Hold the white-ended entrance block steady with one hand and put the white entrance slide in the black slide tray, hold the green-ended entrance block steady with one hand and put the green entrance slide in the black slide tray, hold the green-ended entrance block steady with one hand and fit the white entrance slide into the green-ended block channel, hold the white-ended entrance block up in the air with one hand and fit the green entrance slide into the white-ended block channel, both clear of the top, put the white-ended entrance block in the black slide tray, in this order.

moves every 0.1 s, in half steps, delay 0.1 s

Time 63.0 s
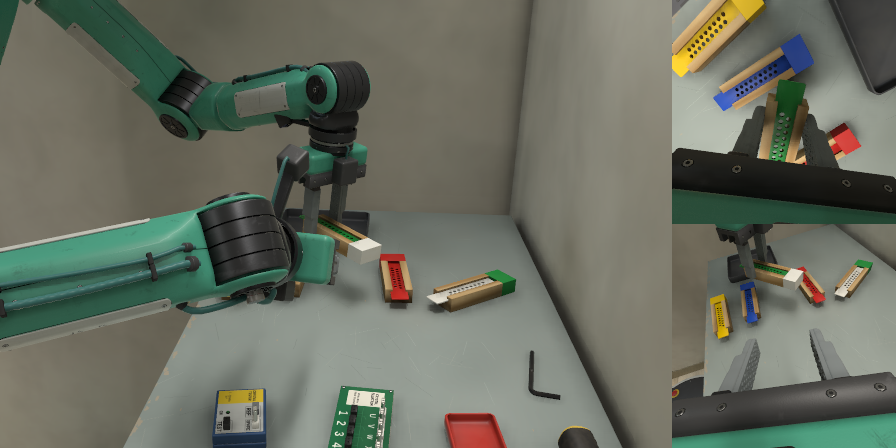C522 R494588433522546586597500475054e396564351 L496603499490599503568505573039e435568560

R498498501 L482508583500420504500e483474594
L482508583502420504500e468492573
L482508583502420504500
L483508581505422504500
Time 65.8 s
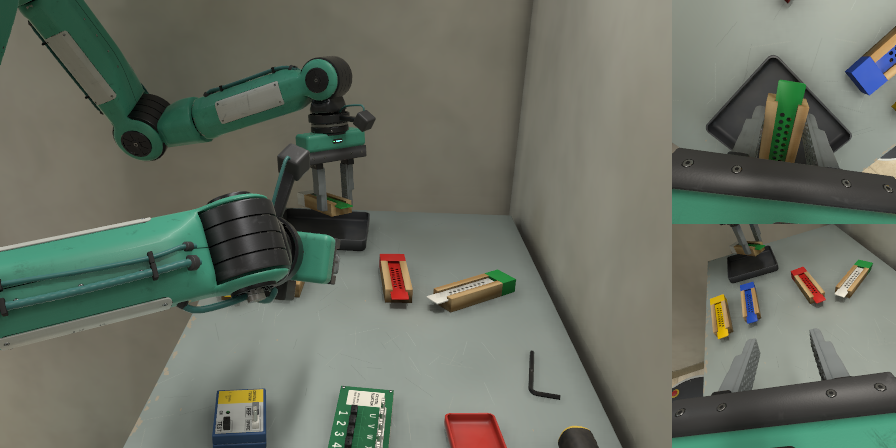C522 R494588434522546586597500475054e396564351 L501608534508599488416500445039e412582567

L503500510500470500500
L500498504500486500500
hold
hold
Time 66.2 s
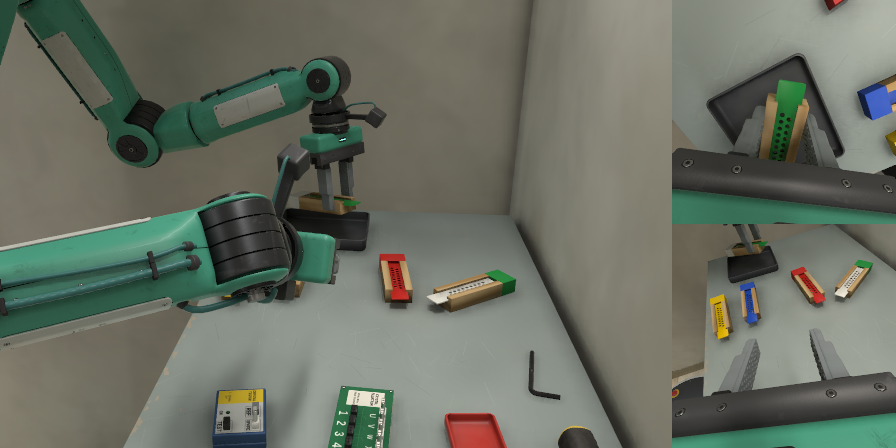C522 R494588434522546586597500475054e396564351 L503608536511599490433500425039e411583564

L498506501
L497514499
L496522500504500503500
L496528500505500506500
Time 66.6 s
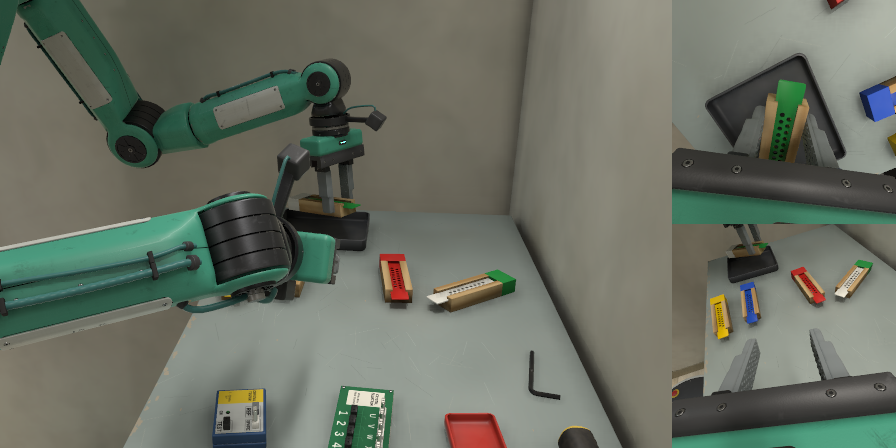C522 R494588434522546586597500475054e396564351 L503610536511599490433500425039e411583563

L498528501506500508500
L500526500508500507500
L499524498508500507500
L497520499505500506500
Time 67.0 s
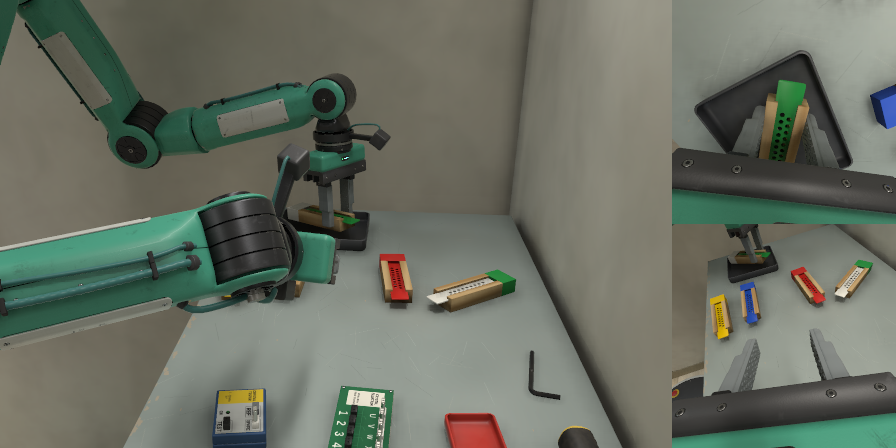C522 R494588434522546586597500475054e396564351 L502616536505600495433500425039e412583562

L498514501505500504500
L498510501505500504500
L498506501
L498504501501500502500
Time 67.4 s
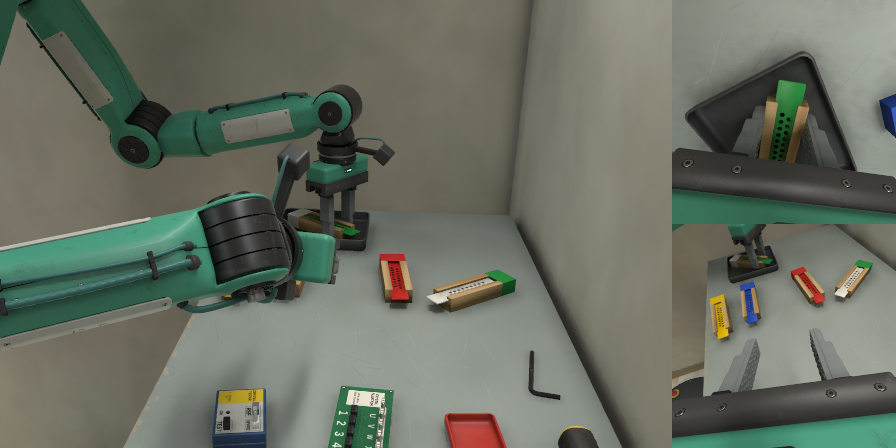C522 R494588434522546586597500475054e396564351 L502620536501600500433500425039e413583561

hold
hold
L498502501500500500515
hold
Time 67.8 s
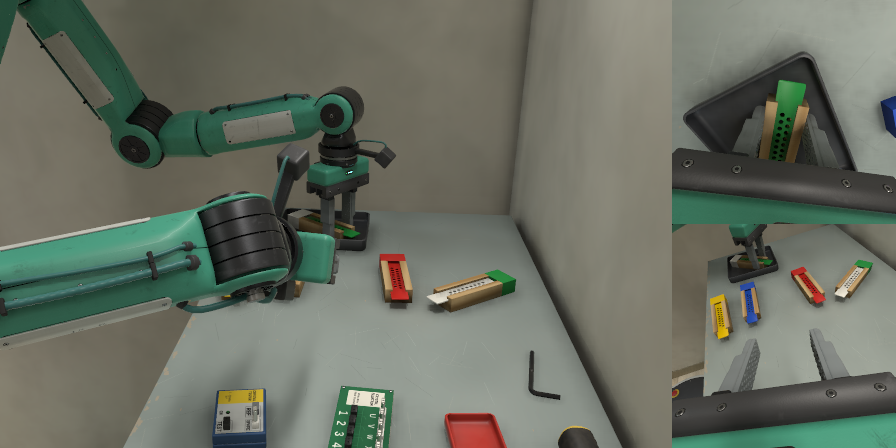C522 R494588434522546586597500475054e396564351 L502621536500600500433500425039e414582560

hold
hold
L496494502
L496484502
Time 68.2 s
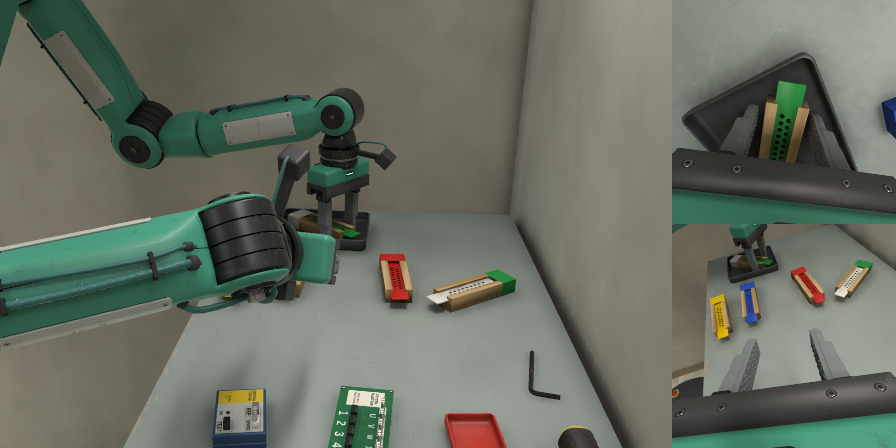C522 R494588434522546586597500475054e396564351 L502621536500600500433500425054e414583560

L498470501e510492506
L501448497501500497500e514490506
L504432494501500493500e514492502
L506424486499500485500e509496500
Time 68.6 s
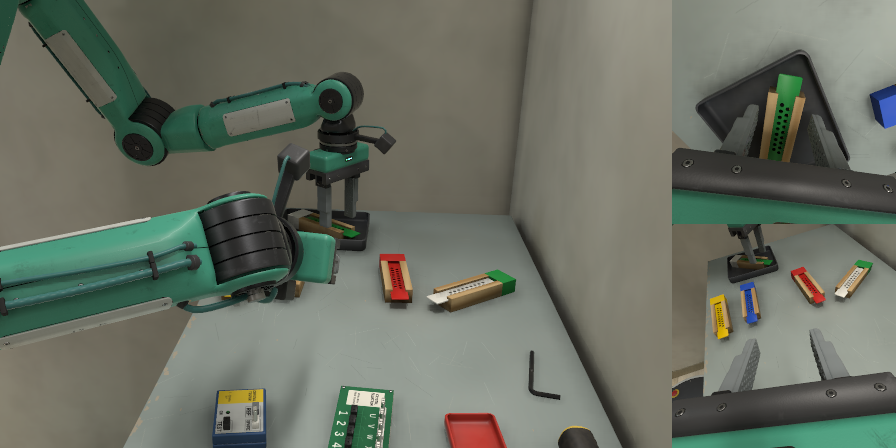C522 R494588434522546586597500475054e396564351 L503613535502600500433501426054e415582562

L509422478497500477500e505498497
L511424474498500474500e504500494
L511432474499500476500e507498492
L508450480500500482500
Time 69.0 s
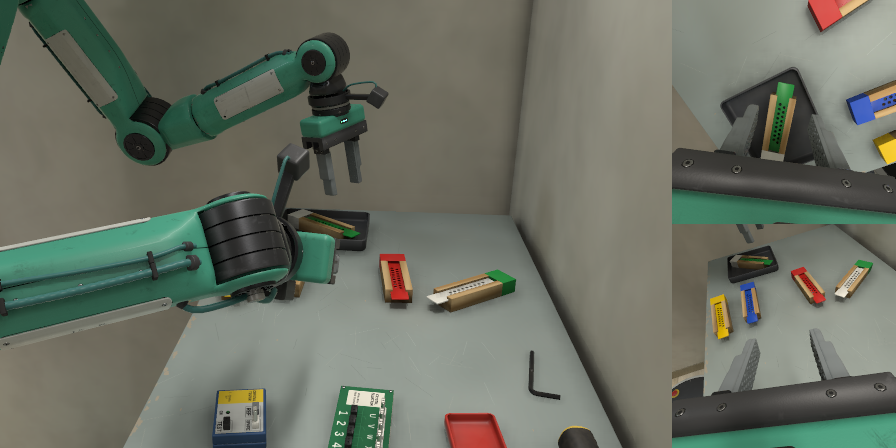C522 R494588434522546586597500475054e396564351 L505596530519598499435512425054e416581561

R498498501 L503468489499500489500
L501484497
hold
hold
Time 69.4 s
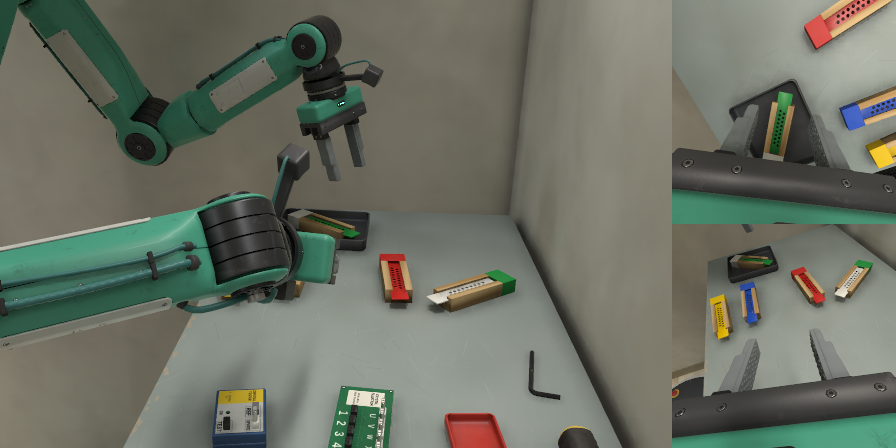C522 R494588434522546586597500475054e396564351 L506590528525597499435516425054e416581560

hold
hold
hold
hold
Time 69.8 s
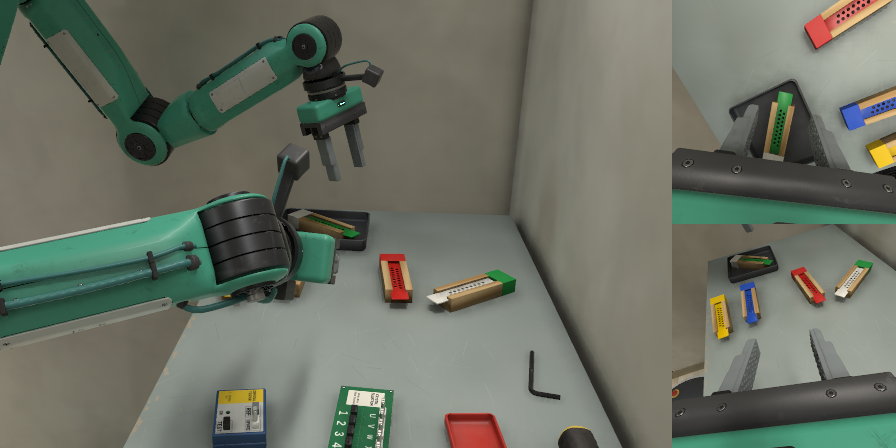C522 R494588434522546586597500475054e396564351 L506590528525597499435516425054e417581560

hold
hold
hold
hold
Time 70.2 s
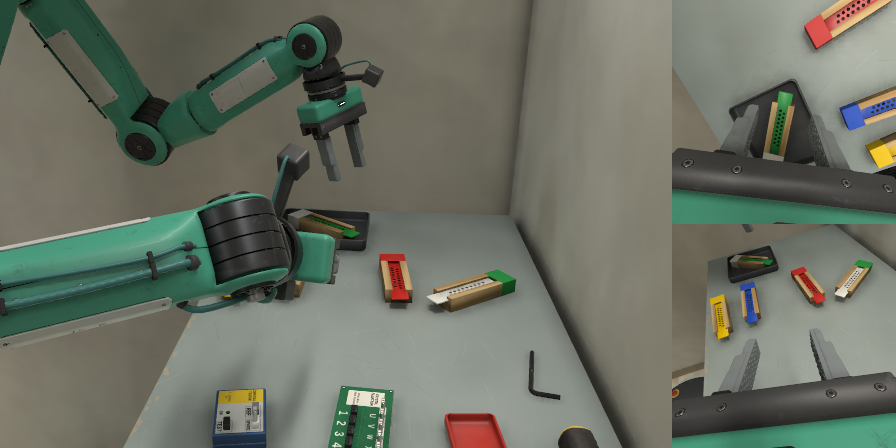C522 R494588434522546586597500475054e396564351 L506590528525597499435516425054e417581560

done
